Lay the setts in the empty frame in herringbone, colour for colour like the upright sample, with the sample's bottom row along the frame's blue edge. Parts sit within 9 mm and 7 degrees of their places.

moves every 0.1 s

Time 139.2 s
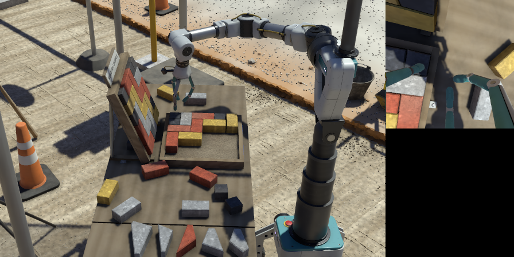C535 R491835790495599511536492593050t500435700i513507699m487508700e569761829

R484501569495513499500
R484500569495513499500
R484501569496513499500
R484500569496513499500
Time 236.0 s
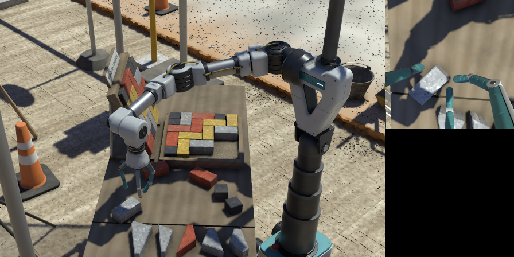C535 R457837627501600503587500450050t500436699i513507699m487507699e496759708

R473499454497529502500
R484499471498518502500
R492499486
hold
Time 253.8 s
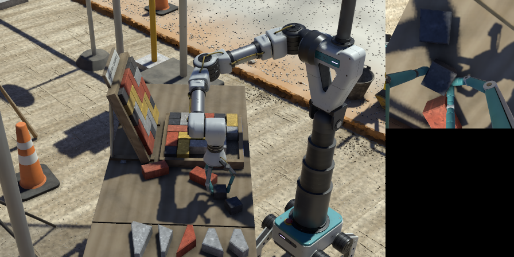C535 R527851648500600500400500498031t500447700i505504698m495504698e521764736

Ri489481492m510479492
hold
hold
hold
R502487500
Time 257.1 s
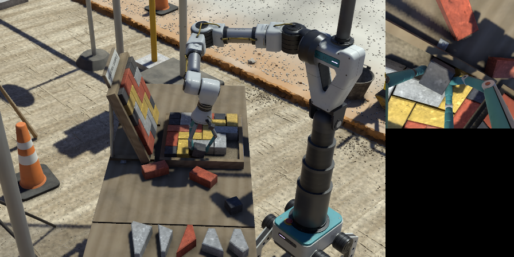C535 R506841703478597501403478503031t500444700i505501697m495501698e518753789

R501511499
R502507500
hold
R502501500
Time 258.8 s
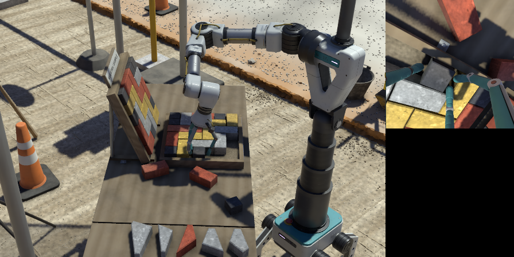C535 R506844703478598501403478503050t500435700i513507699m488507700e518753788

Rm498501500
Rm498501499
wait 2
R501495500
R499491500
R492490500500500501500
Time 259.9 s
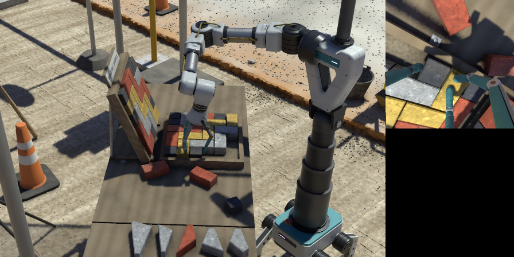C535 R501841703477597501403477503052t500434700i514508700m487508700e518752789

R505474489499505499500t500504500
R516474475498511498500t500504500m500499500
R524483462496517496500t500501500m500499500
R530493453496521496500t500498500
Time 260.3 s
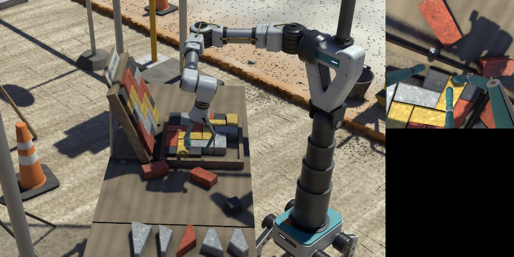C535 R506834695480598501403480516049t500438700i513508700m486507700e517751784

R533499448495523495500
R534501448496524496500t500498500
R534501447496524495500e499508448
R534502448496524495500e501507449
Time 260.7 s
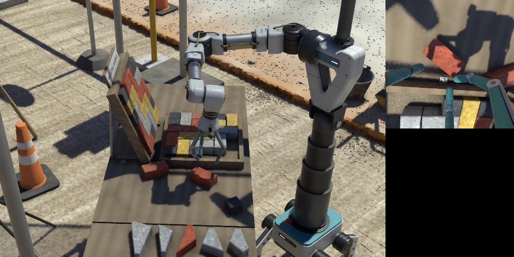C535 R517834678486599501410487542051t500435700i513508700m486507700e515753767

R533502448496524495500
R533502448496525495500
R533502448497525495500
R533501447497525496500
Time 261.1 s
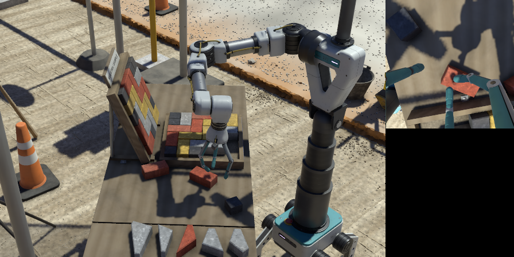C535 R527836661492600501425493566051t500435700i513508700m486507700e517756749

R533502448498524496500
R534501448498524496500
R533501449498524495500
R530500454498522496500
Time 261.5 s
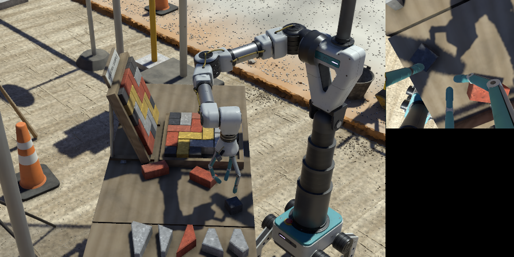C535 R538836644497600501446498584051t500435700i513508700m486507700e522759732

R525500462499518497500
R517500475499512498500
hold
hold
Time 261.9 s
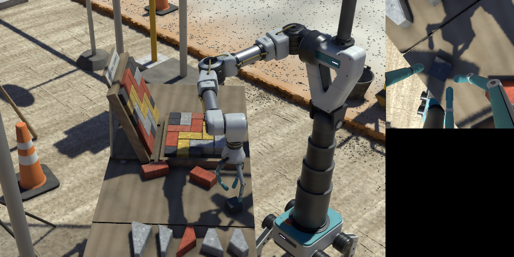C535 R543837636500600501458499591051t500435700i513508700m486507700e526760723

hold
hold
R500510500499499500500
R499521500
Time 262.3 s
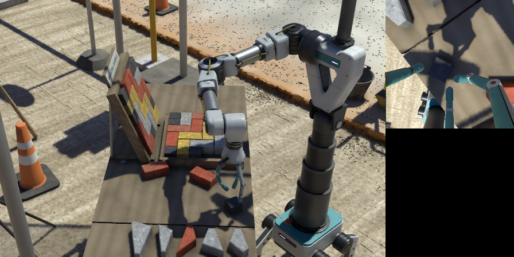C535 R543838636500600500457500590051t500435700i513508700m486507700e526761723

R499531501
R499531501500499500500
R500527500
R501521501
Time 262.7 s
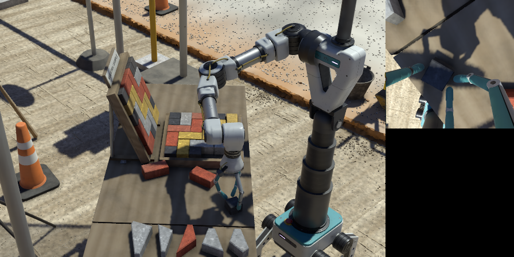C535 R543848636500600500456500590051t500435700i513508700m486507700e527766723

R501513500
hold
hold
hold
hold
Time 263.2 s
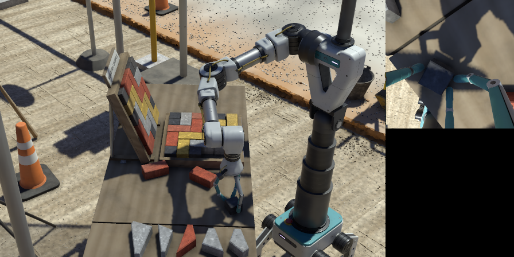C535 R542851636500600500456500590051t500435700i513508700m486507700e527767723

Rt500521500i487492496m513493496
hold
Rt500520499
Rt500521499i490492497m510492497
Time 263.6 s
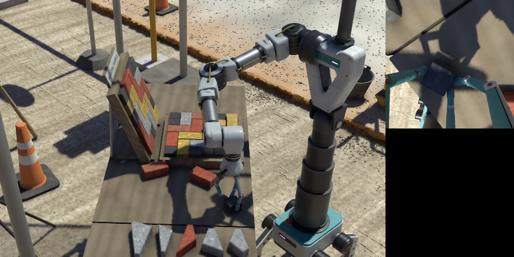C535 R543851636500600499456501590033t500448700i505506698m495506698e527767723

Rt500520498i488488495m512489495
Ri488485493m512486494
Ri488482492m512482492
Ri489480492m511481492
Ri490480492m510480492
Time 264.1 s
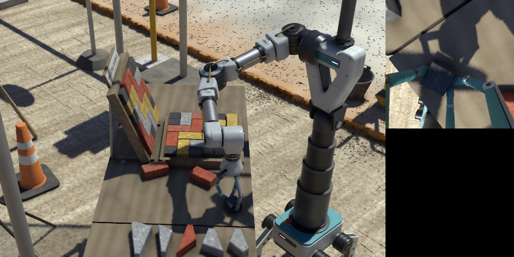C535 R542851636500600500456500590031t500446700i505503698m495503698e527767723

hold
hold
hold
R502487500
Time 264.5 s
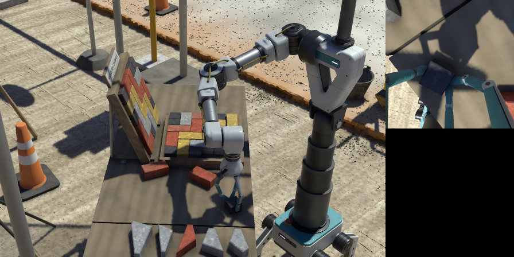C535 R542851636500600500456500590031t500444700i505501698m495501698e527767723

R502474501
R502455504500501500500
R502444511501502500500
R504448529502504500500
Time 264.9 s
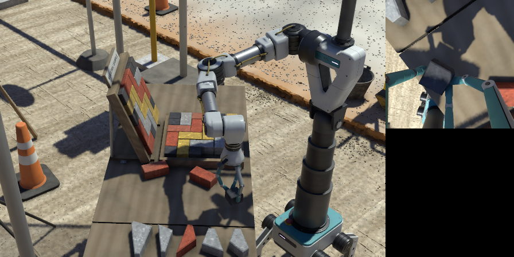C535 R543840637500600500457500590031t500444700i505501698m495501698e526762725

R505460547503507500500
R507476563505509500500
R507487570505511500500
R507493573506511500500
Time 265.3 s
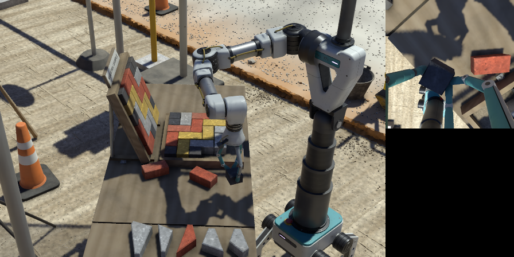C535 R544830657500600504467496594031t500444700i505501698m495501698e520757737

R508496574506511500500
R508496574506511500500
R508497573506511501500
R508496573506511501500
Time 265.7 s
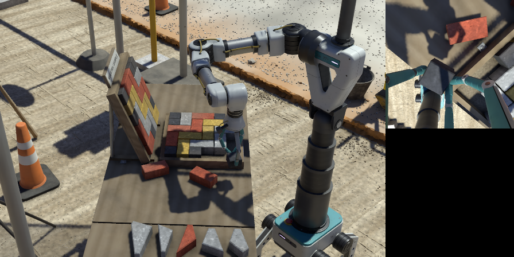C535 R546829682500600510479490597031t500444700i505501698m495501698e516757756

R508496573506511501500
R508496573506511501500
R508497573506511501500e504493561
R508497572506511501500
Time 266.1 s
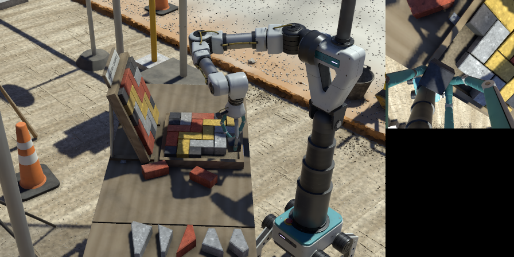C535 R548828706500599516491484598031t500444700i505501698m495501698e516756775

R508497571506511501500
R507496564505510501500
R507497554505508501500
R505497535
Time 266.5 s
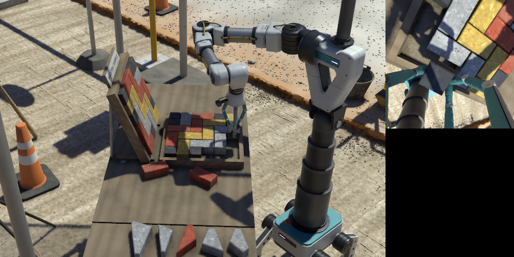C535 R550828727501598521502479598031t500444700i505501698m495501698e519754794

hold
R502498505
hold
hold
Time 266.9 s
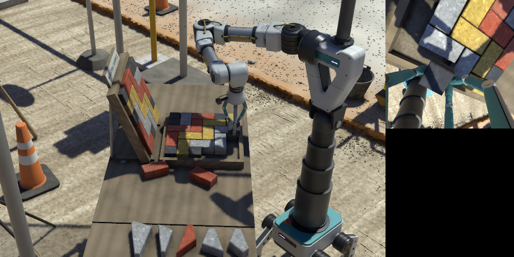C535 R550828730501597522503478597031t500444700i505501698m495501698e520754797

R501511500
R500522500501500501500
R499528501
R497526500
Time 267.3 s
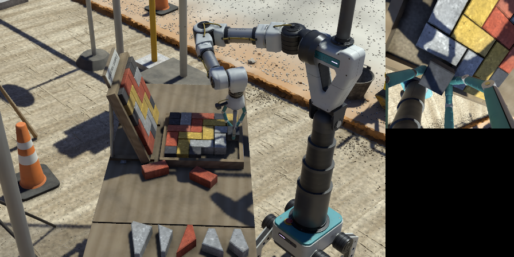C535 R550834730501597523503477597031t500444700i505501698m495501698e520756796

R498522500
R500520500
R501517499499500500500
R502513499
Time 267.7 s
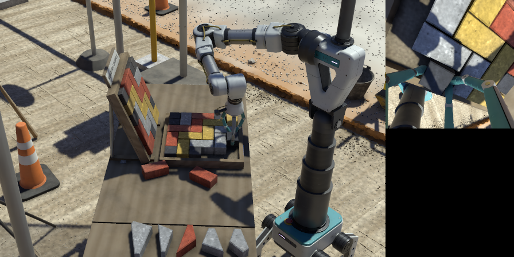C535 R549841730501597523503477597031t500443700i505501698m495501698e521759796

R501509500
R502506500
hold
hold
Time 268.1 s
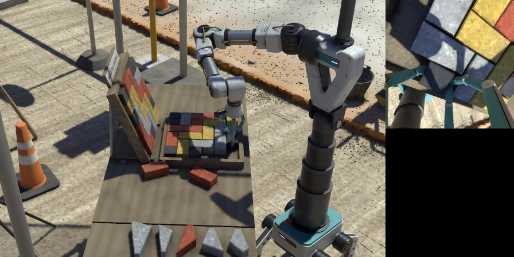C535 R549844730501597523503477597031t500444700i505501698m495501698e521760797

hold
Rt500489500i509505500m491505500
Rt500482499i508504499m492504499
Rt500479498i507504498m493504498
Rt500493499i508506499m491506499
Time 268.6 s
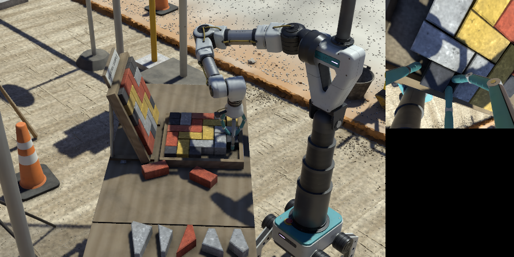C535 R549844730501597523503477597051t500429699i512504697m489504697e521760797

R501500500t500506501i504503501m496503501
R501500500t500510501i500501502m500501502
Rt500507501i497499503m503499503
hold
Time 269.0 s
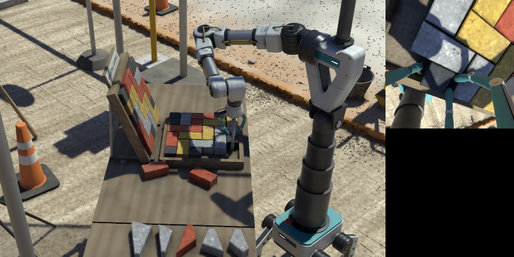C535 R549844730501597523503477597055t500433699i515507698m485507698e521760797

Rt500502500
Ri499500500m501500500
Rm501501500
Ri500501500
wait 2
R502494500m500501501
R502489502
R502488509
